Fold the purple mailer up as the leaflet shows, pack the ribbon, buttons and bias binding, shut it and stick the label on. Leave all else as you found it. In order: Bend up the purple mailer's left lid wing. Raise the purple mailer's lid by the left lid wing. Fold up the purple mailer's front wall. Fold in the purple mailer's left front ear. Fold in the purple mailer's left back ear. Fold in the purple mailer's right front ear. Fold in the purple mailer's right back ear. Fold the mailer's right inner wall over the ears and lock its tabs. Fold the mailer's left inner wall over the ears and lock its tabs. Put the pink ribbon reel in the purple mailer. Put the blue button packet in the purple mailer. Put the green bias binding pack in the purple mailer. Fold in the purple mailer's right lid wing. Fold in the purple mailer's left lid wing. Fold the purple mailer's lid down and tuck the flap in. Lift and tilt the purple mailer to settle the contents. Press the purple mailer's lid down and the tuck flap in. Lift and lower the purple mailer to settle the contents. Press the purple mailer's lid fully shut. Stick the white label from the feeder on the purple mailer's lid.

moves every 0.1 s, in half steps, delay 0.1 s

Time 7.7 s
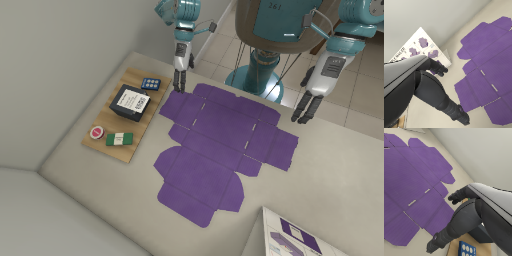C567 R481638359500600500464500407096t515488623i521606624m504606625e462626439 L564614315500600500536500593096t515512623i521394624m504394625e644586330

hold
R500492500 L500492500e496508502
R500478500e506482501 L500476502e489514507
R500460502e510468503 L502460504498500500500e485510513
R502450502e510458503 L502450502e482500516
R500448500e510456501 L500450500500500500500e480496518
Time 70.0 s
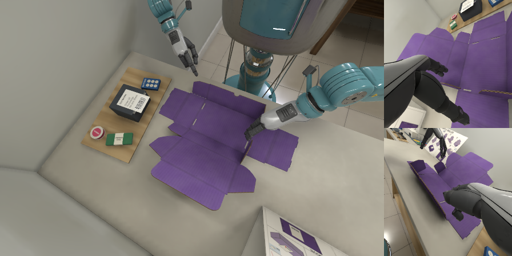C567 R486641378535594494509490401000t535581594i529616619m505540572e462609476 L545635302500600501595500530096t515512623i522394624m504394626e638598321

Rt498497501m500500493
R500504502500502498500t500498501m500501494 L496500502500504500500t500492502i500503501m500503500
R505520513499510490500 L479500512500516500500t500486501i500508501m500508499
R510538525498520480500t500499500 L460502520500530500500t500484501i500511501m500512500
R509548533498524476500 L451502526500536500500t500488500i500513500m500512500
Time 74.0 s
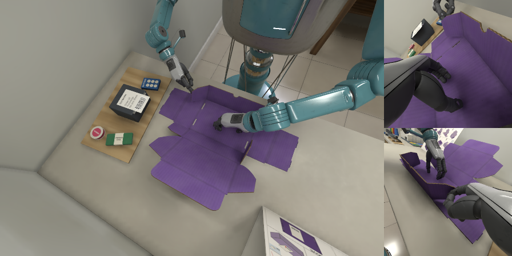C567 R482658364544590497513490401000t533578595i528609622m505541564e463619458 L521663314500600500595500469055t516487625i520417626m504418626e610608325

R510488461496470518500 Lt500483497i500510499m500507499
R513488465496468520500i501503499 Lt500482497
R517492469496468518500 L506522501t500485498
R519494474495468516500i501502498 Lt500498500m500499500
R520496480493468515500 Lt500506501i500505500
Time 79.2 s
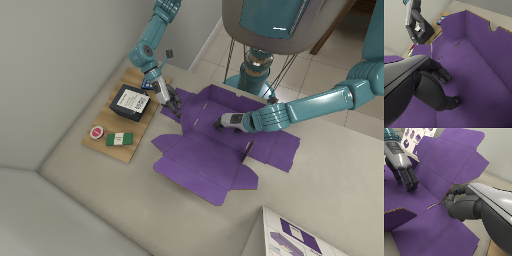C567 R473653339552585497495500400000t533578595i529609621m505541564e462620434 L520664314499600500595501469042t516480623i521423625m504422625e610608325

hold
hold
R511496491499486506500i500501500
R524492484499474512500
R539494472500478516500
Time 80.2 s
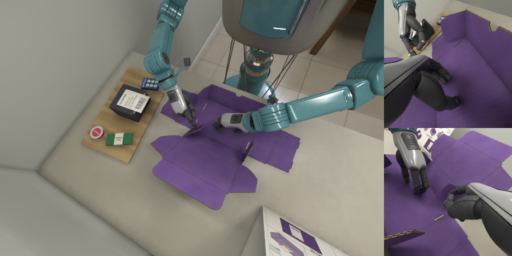C567 R485655328536593502506500400000t533578595i529610622m505541564e466620423 L520664314499600500595501469042t516480623i521423625m504422625e610608325

R441486551502500478500
R442498543500512478500
R455506526500522482500
R472510515501526486500
R487508505501518492500
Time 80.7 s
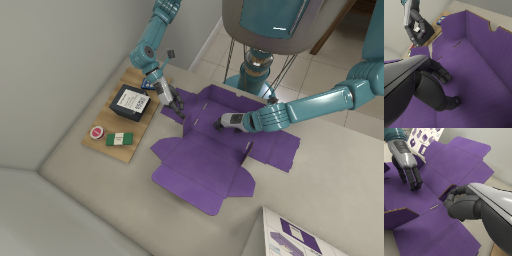C567 R473653338552586498497499400000t533578595i529610622m505541564e462620434 L520664314499600500595501469042t516480623i521423625m504422625e610608325

hold
hold
hold
R484502525499488510500
R465504549496476520500 L508524501
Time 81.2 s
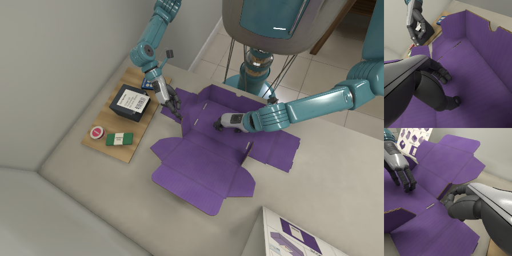C567 R472654339553585495492499400000t533578595i529610622m505541564e462619436 L520664314499600500595501469042t516480623i521423625m504422625e610608325

R458504558494472524500
R459504554496474526500
R461502551497478528500
R461500547499480530500
R464498543499482532500
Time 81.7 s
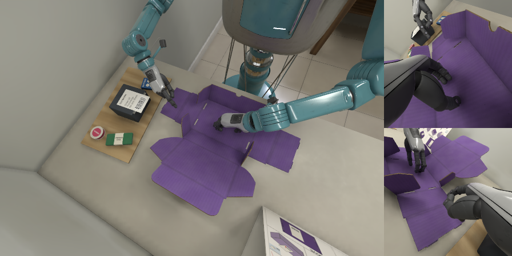C567 R461655355531595501516496401000t533578595i529610622m505541564e456613447 L520664314499600500595501469043t516480623i521423625m504422625e610608325

R466498541499484532500
R466500539499486534500
R467500535501488534500
R469504533501488534500
R473510530503488534500
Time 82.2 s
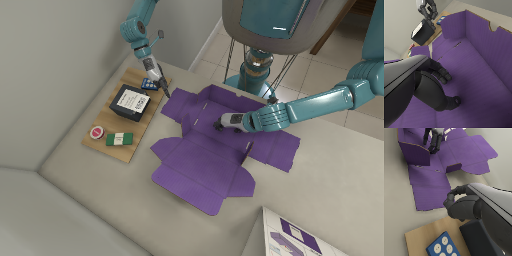C567 R451654366500600503529503404000t533578595i529610622m505541564e452607458 L520664314499600500595501469043t516480623i521423625m504422625e610608325

R484522521509492533500
R493532509511496531500
R500524500508498519500
R500510498
hold
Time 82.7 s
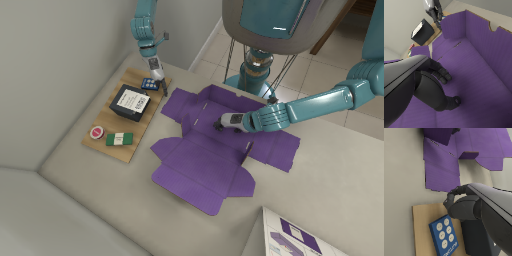C567 R447659370475596509532517407000t533578595i529610622m505541564e452607458 L520664314499600500595501469043t516480623i521423625m504422625e610608325

R498502498500500500500
R500504498
R504514496
R509522493
R517516490
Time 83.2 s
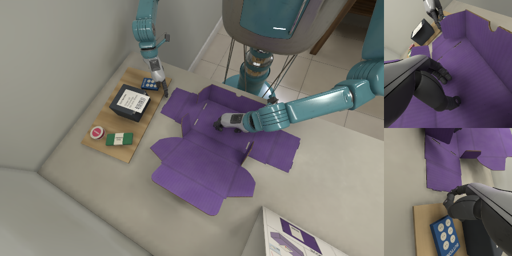C567 R448662369475596509532517407000t533578595i529610622m505541564e453608458 L520664314499600500595501469043t516480623i521423625m504422625e610608325

R521508486498500498500
R513512493493500487500
R504518498487500473500i502503499
R500520502483498466500
R498520502483498464500i504505498e511508515
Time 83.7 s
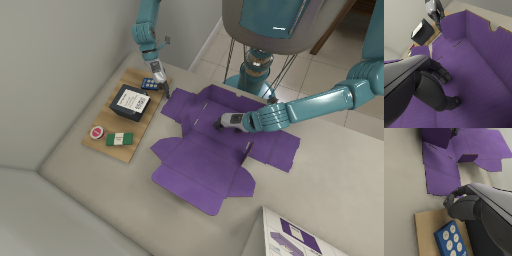C567 R450664368490600499533502406000t533578595i525604624m505541564e454609460 L520664314499600500595501469043t515481623i521424625m504423625e610608325

R500516500483498464500i505506498
R500512500483498464500i505507497
R504508498481498466500i506508497
R506502497483498468500i506509497
R511492495490498479500i507510496
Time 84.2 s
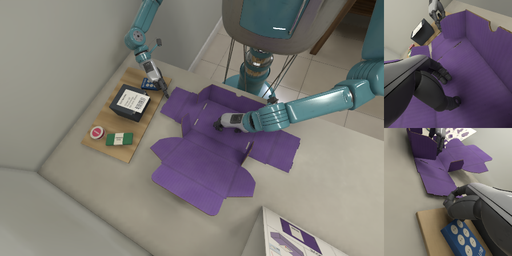C567 R450667368521596483530477407000t533578595i525604623m505541564e458613461 L520664314499600500595501469043t515481623i521424625m504423625e610608325

R511480493i508510496
R515474491i508511495
R517472492i509512495
R519474490i508512495
R521478488
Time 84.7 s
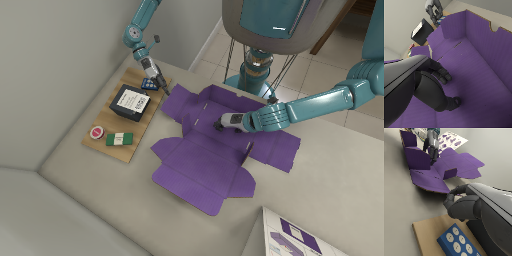C567 R452660367524595481529474408000t533578595i533613620m505541564e457612462 L521664314499600500595500469043t515481623i521424625m504423625e610608325

R521488488499500506500i504506497
R526500484499500512500
R536492475504492520500i500504498
R541470466510484525500i498503498
R542452464510480523500i497502499
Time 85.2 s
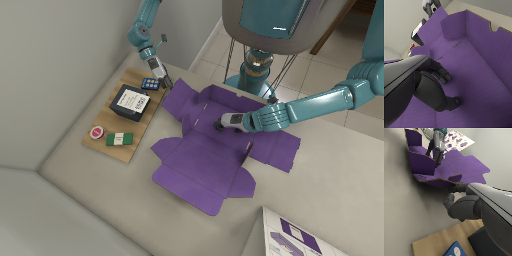C567 R460656362512598485537481409000t533578595i534619617m505541564e455610460 L521664314499600499595500469043t515481623i521424625m504423625e610608325

R542446464508478517500i499500500
R540446462505476509500i498497502
R540446462502476502500i498496502
R546452460500478500500i497497502
R548462460500480500500i498496502
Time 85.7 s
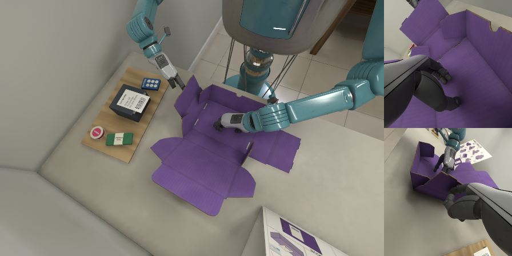C567 R471642352506599490556488418000t533578595i530614619m505541564e452609445 L521664314499600499595500469043t515481623i521424625m504423625e610608325

R531478475500488498500i498496502
R507496493500498498500i499496502
R476518516498508498500i499497501
R457534532500516500500
R450550539500522500500
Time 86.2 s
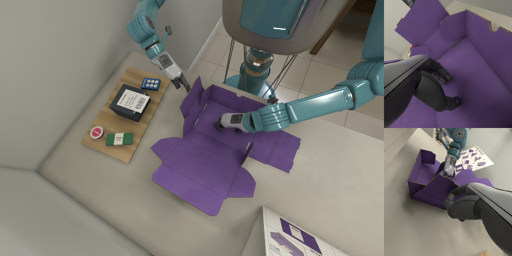C567 R471642353507599490555488418000t533578595i528607622m505541564e452609446 L521664314499600500595500469043t515481623i521424625m504423625e610608325

R452558538500524498500i501501499
R456560536497524494500i501502499
R461556530495524489500
R476536520497516492500
Ri500501500
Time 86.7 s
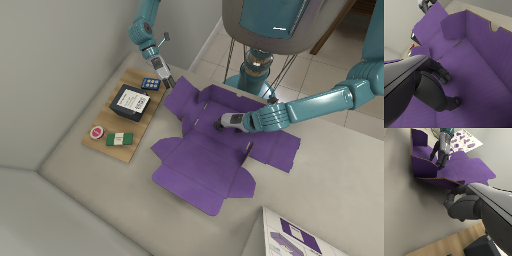C567 R461656361510598486537483409000t533578595i528609621m505541564e455610459 L521664314499600499595500469043t515481623i521424625m504423625e610608325

hold
hold
hold
L508478497500502496500
L511434491500504496500t500504501i500497501
L509402469500510500500t500501500i500501500m500501500
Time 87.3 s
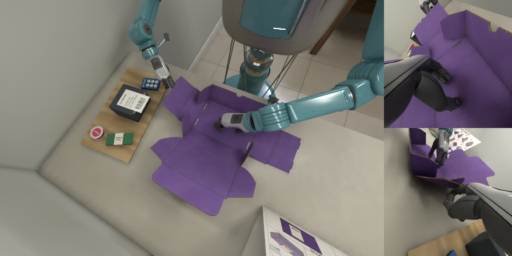C567 R461656361510598486537483409000t533578595i528610622m505541564e455610460 L522660314501600500595499468049t515485624i521421625m504421626e611606323

L517404449502518500500t500499500m500502500
L522414434502522500500
L529426428502520500500
L545458424500514500500
L555490425500508500500
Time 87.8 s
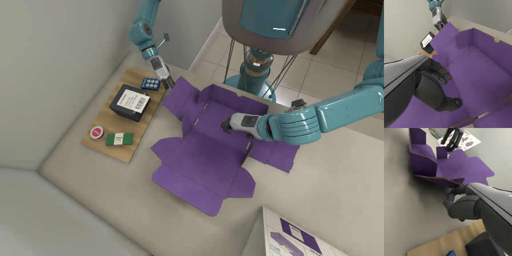C567 R461656361510598486537483409000t533578595i528610622m505541564e455610460 L527637299500600500589500454047t515484624i521422625m504422626e610594316

L541504452
hold
hold
hold
L498516496t500498500i500502500m500503500
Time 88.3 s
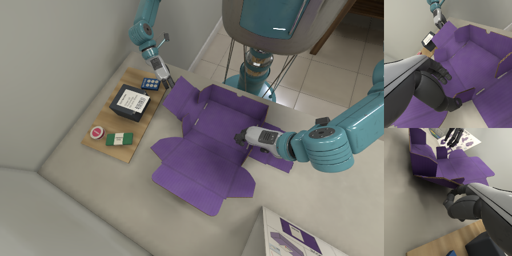C567 R461656361510598486537483409000t533578595i528610622m505541564e455610460 L534637290500600500587500452047t515484624i521422625m504422626e611593316

L497528494500500498500t500496500i500504500m500505500
L497534492t500496500i500504500m500505500
L497534492t500496500i500504500m500505500
L497534492t500496500i500504500m500505500
L497532494i500504500m500505500
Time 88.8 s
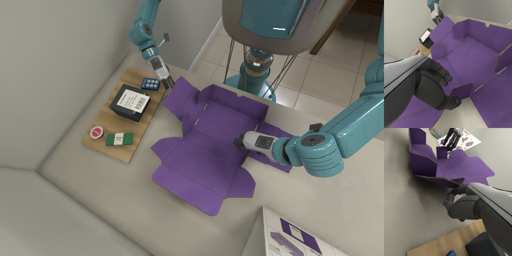C567 R461656361510598486537483409000t533578595i528610622m505541564e455610460 L534645288501600501587499451037t516480624i521427625m504428626e607595317

L498520496t500496500i500504500m500506500
Li500504500m500505500
L500500500t499496500i500504500m500506500
Lt499496500i500504500m500506500
Lt500496500i500504500m500506500
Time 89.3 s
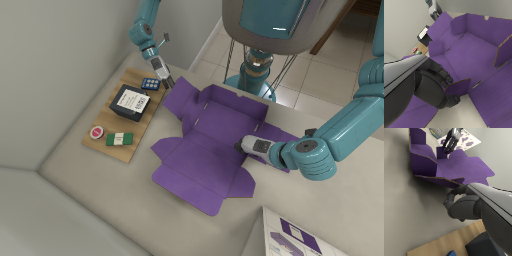C567 R461656361510598486537483409000t533578595i528610622m505541564e455610460 L533648288501600501587499451025t515475624i521433625m504437626e606595317

Lt500496500i500504500m500506499
Lt500496500i500504500m500506499
Lt500496500i500504500m500505500
Lt500496500i500504500m500504500
Lt500496500i500504500m500504500
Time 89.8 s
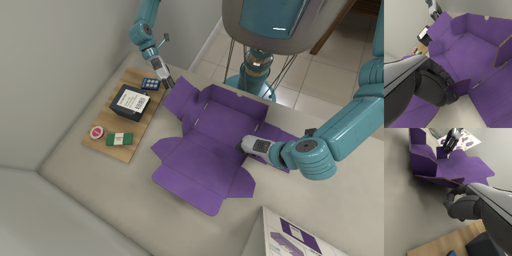C567 R461656361510598486537483409000t533578595i528610622m505541564e455610460 L533648288501600501587499452013t515469624i521439625m504445625e606595317

Lt500496500i500505500m500504500
L500500502t500496500i500505500
L505504515489500505500t500495500i500505500
L509506531479500512500t500501500i500505500m500500499e574522505
L517508538472500515500t500499500i500502500m500501500
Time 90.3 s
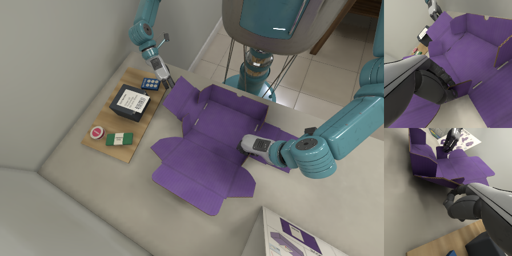C567 R460656361510598486537483409000t533578595i528610622m505541564e455610459 L534649289499600495588499452003t515465625i521446625m504449626e614598318

R500500500 L521510538472500515500t501492497i500504498m500504498
L519512538472500515500t502484495i499507496m500506498
L519514536472500515500t502480492i499510495m501507496
L517520532474502516500t502482494
L515526528481502512500m501508496
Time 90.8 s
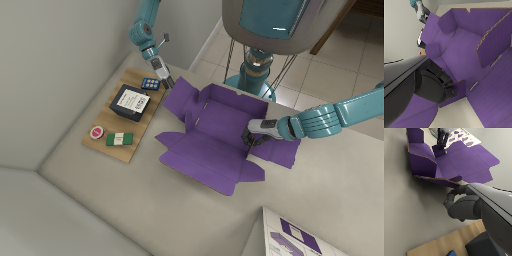C567 R461656361510598486537483409000t533578595i528610622m505541564e455610459 L538651298484594469588499452000t515462623i520449624m504450625e634603323

L510520517489500507500
Lm500507497
hold
hold
hold
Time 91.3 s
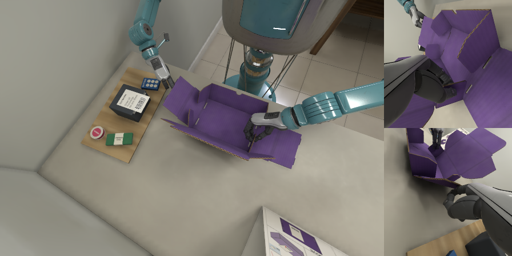C567 R461656361510598486537483409000t533578595i528610622m505541564e455610459 L539653301479590462588500452000t515462624i520449624m505450625e637605325

Rt499494508i498500501m500500501
Rt497472524i494499501m500500504
Rt491443531i491497502m501500506
Rt486421522i490496502m501502508
Rt487440509i493497501
Rt489459498i495498501m500502504
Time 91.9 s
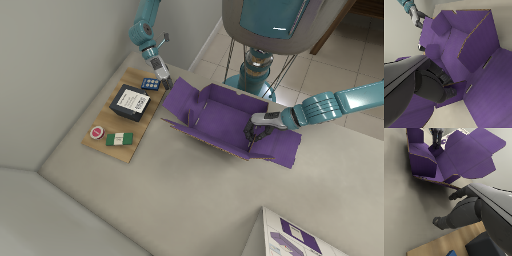C567 R461656361510598486537483409053t521506627i517607624m506542572e455610459 L539653301479590462588500452000t515462624i520449624m505450625e637605325

Rt494481496m500502503
hold
hold
R531476487501486506500t500503501i500498501
R561450474505474513500t500509501i500492501
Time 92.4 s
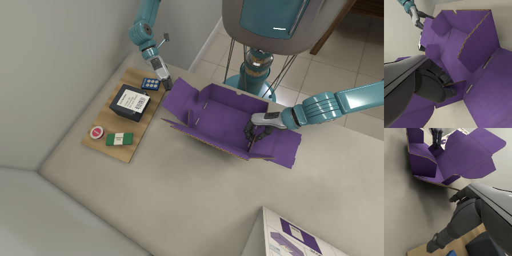C567 R463654361509599486541484410071t515488623i515604624m506544574e454609458 L539653301479590462588500452000t515462624i520449624m505450625e637605325

R563438466505472511500t500515501i500488501
R552440465502478502500t500513500i500488500
R539452466500478500500t500511500i500489500 L500508498
R533466469498478498500t500511500i500488500
R527476472495480493500t500507500i500494500
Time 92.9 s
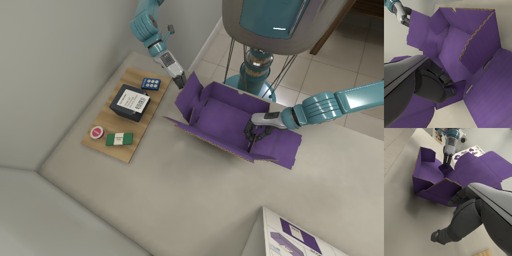C567 R476640352508599490560487421043t515507624i515586625m506544574e452610444 L539653301479590462588500452000t515462624i520449624m505450625e637605325

R520484478489484491500t501516499i501486499m500500497
R516486481487484489500t501527496i502475496
R516488483485484487500t502532493i503470493m500500497
R518490482485484485500t499493501i499509501m500500502
R522492480487482485500i498524503m500500502
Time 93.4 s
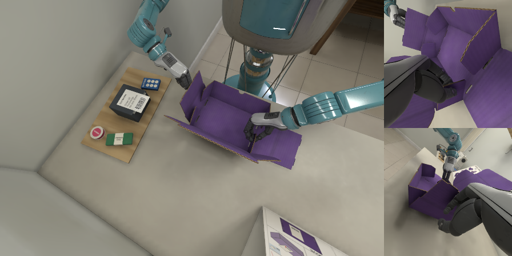C567 R482636346521596480569471434000t516536621i517558622m506544572e454612439 L539653301479590462588500452000t515462624i520448624m505450624e637605325

R522494478487482485500i497531504
R524496478487484485500i499519500m500500501
R524500480487484485500i499512499
R526506480489484485500i500506499
R524512480491486487500i500502500
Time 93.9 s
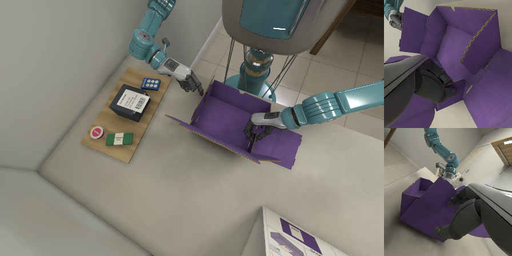C567 R489635341538589474573454450038t515514625i514589625m506544574e459616431 L539653301479590462588500452000t515462624i520448624m505451624e637605325

R522514482491488487500i500499500
R520516484491488487500i500498500
R519518486493490487500i500497500
R519520488495492489500i500498500
R517520490495494491500i500499500
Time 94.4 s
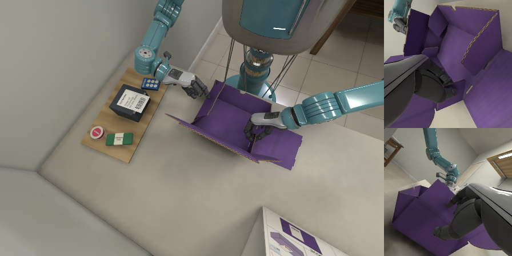C567 R494639337551582472572442461035t515513625i515583625m506544574e465619425 L539653301479590462588500452000t515462624i520448624m505451624e637605325

R515520489497494492500i500499500 L504510502
R511520491498496496500 L505508507502498498500
R509522493505498509500i500498500 L507508509502496498500
R507524495512500523500 L507508511502496498500
R506520497513500529500i500497501 L507508511502496498500
